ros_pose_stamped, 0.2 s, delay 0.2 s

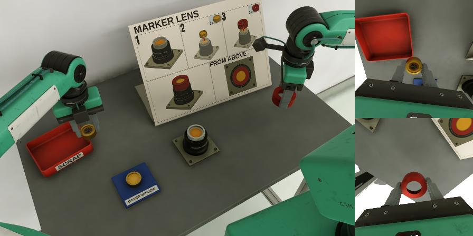R 462 -198 142, 1 0 -100, 84 -54 0, 57. L 593 312 97, 0 -1 -100, 0 -100 1, 38. Camera 10 278 757, 61 -23 -76, -38 -93 -2
right_pose: {position: {x: 0.4623, y: -0.1980, z: 0.1418}, orientation: {x: 0.879, y: 0.477, z: 0.003, w: 0.000}}
right_gripper: {position: 0.0569}
left_pose: {position: {x: 0.5928, y: 0.3123, z: 0.0975}, orientation: {x: 1.000, y: -0.001, z: 0.000, w: 0.003}}
left_gripper: {position: 0.0381}

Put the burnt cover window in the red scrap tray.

right_pose: {position: {x: 0.4625, y: -0.1976, z: 0.1422}, orientation: {x: 0.879, y: 0.478, z: 0.003, w: 0.000}}
right_gripper: {position: 0.0472}
left_pose: {position: {x: 0.6238, y: 0.3942, z: 0.0817}, orientation: {x: 1.000, y: 0.000, z: 0.002, w: 0.000}}
left_gripper: {position: 0.0281}
